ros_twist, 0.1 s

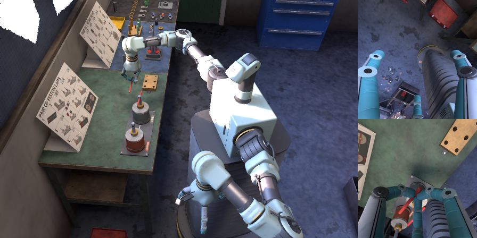R 405 -552 200, 5 -1 -100, -94 33 -5, 3, tips 0 -13 132, 5 5 131, -7 5 131. L 305 367 385, 0 0 -100, 72 -70 0, 142, tips 0 82 147, 71 -41 147, -71 -41 147. Base. Camera 533 850 1390, -19 -65 -73, -97 25 2

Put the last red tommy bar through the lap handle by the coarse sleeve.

right_twist: {linear: {x: 0.014, y: 0.255, z: 0.049}, angular: {x: 0.35, y: -0.01, z: -0.05}}
right_gripper: {position: 0.000}
right_thumb: {thumb_x: 0.000, thumb_y: 0.000, thumb_z: 0.000}
right_index: {index_x: 0.000, index_y: 0.000, index_z: 0.000}
right_middle: {middle_x: 0.000, middle_y: 0.000, middle_z: 0.000}
left_twist: {linear: {x: 0.001, y: -0.004, z: 0.001}, angular: {x: 0.00, y: 0.00, z: 0.00}}
left_gripper: {position: 0.142}
left_thumb: {thumb_x: 0.000, thumb_y: 0.000, thumb_z: 0.000}
left_index: {index_x: 0.000, index_y: 0.000, index_z: 0.000}
left_middle: {middle_x: 0.000, middle_y: 0.000, middle_z: 0.000}
cmd_vel: {linear: {x: 0.000, y: 0.000}, angular: {z: 0.00}}
